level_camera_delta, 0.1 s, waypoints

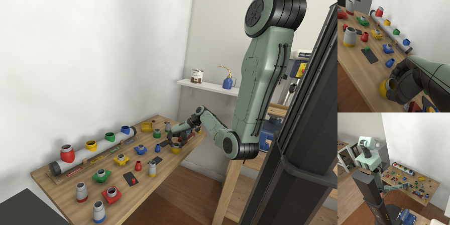R 103 556 834, 0 100 0, -96 0 27, 33, tips 19 29 148, 31 80 150, 8 82 150, -14 49 77. Base. Camera 610, 4 38 92, 99 -10 0

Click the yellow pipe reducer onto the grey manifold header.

R497482499500500500486t503528492i498488497m499485495r500500498 B500500500
